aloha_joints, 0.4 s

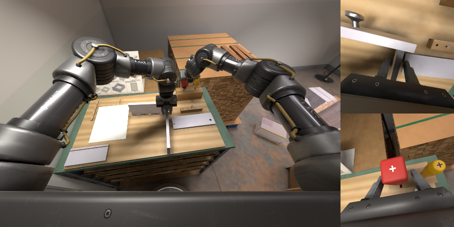R joints 86 14 -87 66 -59 -30 124, 764 -99 1060, 63 9 -77, 14 -99 0, 72. L joints 97 -3 -116 75 -66 13 -8, 556 20 975, 0 0 -100, 6 -100 0, 36. Torso joints 824. Base. Head 0 52. Camera 126 0 1513, 61 0 -79, 0 -100 0
[1.697, -0.045, -2.027, 1.314, -1.151, 0.233, -0.134, 0.32, 1.502, 0.236, -1.512, 1.153, -1.023, -0.532, 2.163, 0.65, 0.824, 0.000, 0.000, 0.000, 0.000, 0.909]

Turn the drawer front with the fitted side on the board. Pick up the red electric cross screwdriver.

[1.659, -0.051, -2.044, 1.291, -1.130, 0.208, -0.145, 0.32, 1.485, 0.201, -1.528, 1.053, -0.959, -0.503, 2.091, 0.65, 0.825, 0.000, 0.000, 0.000, 0.000, 0.909]
